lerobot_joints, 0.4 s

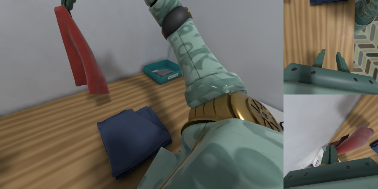R joints 131 43 -69 80 -127 110 64, 617 -249 1274, 67 24 -70, -59 -41 -70, 2. L joints 103 48 -64 102 -122 133 -114, 491 208 1033, -6 -25 -97, -82 56 -9, 35. Torso joints 221. Base. Head -52 42. Camera 170 -66 1261, 46 -58 -67, -79 -62 0
{"right_j1.pos": 131.1, "right_j2.pos": 43.1, "right_j3.pos": -68.7, "right_j4.pos": 80.2, "right_j5.pos": -127.4, "right_j6.pos": 109.6, "right_j7.pos": 64.4, "right_grip.pos": 2, "left_j1.pos": 103.0, "left_j2.pos": 48.0, "left_j3.pos": -64.0, "left_j4.pos": 102.3, "left_j5.pos": -122.0, "left_j6.pos": 132.6, "left_j7.pos": -114.5, "left_grip.pos": 32, "t1.pos": 221.5, "forward.pos": 0.0, "left.pos": 0.0, "turn_left.pos": 0.0, "pan.pos": -51.9, "tilt.pos": 42.0}

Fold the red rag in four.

{"right_j1.pos": 133.2, "right_j2.pos": 39.0, "right_j3.pos": -64.7, "right_j4.pos": 72.1, "right_j5.pos": -121.5, "right_j6.pos": 114.9, "right_j7.pos": 69.3, "right_grip.pos": 3, "left_j1.pos": 103.0, "left_j2.pos": 48.0, "left_j3.pos": -64.0, "left_j4.pos": 102.3, "left_j5.pos": -122.0, "left_j6.pos": 132.6, "left_j7.pos": -114.4, "left_grip.pos": 33, "t1.pos": 221.5, "forward.pos": 0.0, "left.pos": 0.1, "turn_left.pos": 0.0, "pan.pos": -51.9, "tilt.pos": 42.0}
